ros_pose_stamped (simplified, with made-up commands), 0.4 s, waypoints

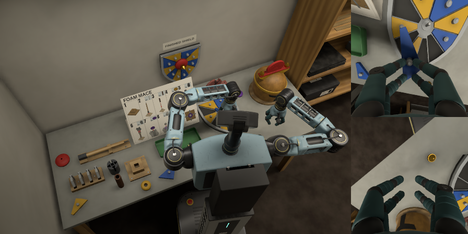R 334 -363 134, 0 0 -100, 34 94 0, 22, tips 19 -19 131, 19 19 131, -19 19 131, -19 -19 131. L 411 -110 132, -1 1 -100, 48 -88 -2, 11, tips 19 13 131, 19 -14 131, -19 -12 131, -19 12 131. Base. Camera -491 297 1515, 55 -7 -83, -13 -99 0
right_pose: {position: {x: 0.3335, y: -0.3630, z: 0.1340}, orientation: {x: -0.175, y: -0.985, z: 0.002, w: 0.001}}
right_gripper: {position: 0.0217}
right_thumb: {thumb_x: 0.0186, thumb_y: -0.0190, thumb_z: 0.1309}
right_index: {index_x: 0.0186, index_y: 0.0189, index_z: 0.1309}
right_middle: {middle_x: -0.0186, middle_y: 0.0186, middle_z: 0.1311}
right_ring: {ring_x: -0.0186, ring_y: -0.0187, ring_z: 0.1312}
left_pose: {position: {x: 0.4112, y: -0.1098, z: 0.1325}, orientation: {x: -0.969, y: -0.247, z: 0.004, w: 0.007}}
left_gripper: {position: 0.0111}
left_thumb: {thumb_x: 0.0186, thumb_y: 0.0131, thumb_z: 0.1307}
left_index: {index_x: 0.0186, index_y: -0.0142, index_z: 0.1309}
left_middle: {middle_x: -0.0186, middle_y: -0.0123, middle_z: 0.1306}
left_ring: {ring_x: -0.0186, ring_y: 0.0124, ring_z: 0.1305}
base: {forward: 0.0000, left: 0.0000, turn_left: 0.000}

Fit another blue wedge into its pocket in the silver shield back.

right_pose: {position: {x: 0.3336, y: -0.3626, z: 0.1341}, orientation: {x: -0.172, y: -0.985, z: 0.000, w: 0.001}}
right_gripper: {position: 0.0209}
right_index: {index_x: 0.0186, index_y: 0.0186, index_z: 0.1308}
right_middle: {middle_x: -0.0186, middle_y: 0.0184, middle_z: 0.1306}
right_ring: {ring_x: -0.0186, ring_y: -0.0182, ring_z: 0.1308}
left_pose: {position: {x: 0.4114, y: -0.1603, z: 0.0918}, orientation: {x: -0.992, y: -0.122, z: 0.001, w: -0.001}}
left_gripper: {position: 0.0087}
left_thumb: {thumb_x: 0.0186, thumb_y: 0.0125, thumb_z: 0.1309}
left_index: {index_x: 0.0186, index_y: -0.0120, index_z: 0.1303}
left_middle: {middle_x: -0.0186, middle_y: -0.0132, middle_z: 0.1306}
left_ring: {ring_x: -0.0186, ring_y: 0.0133, ring_z: 0.1306}
base: {forward: 0.0006, left: 0.0002, turn_left: 0.000}
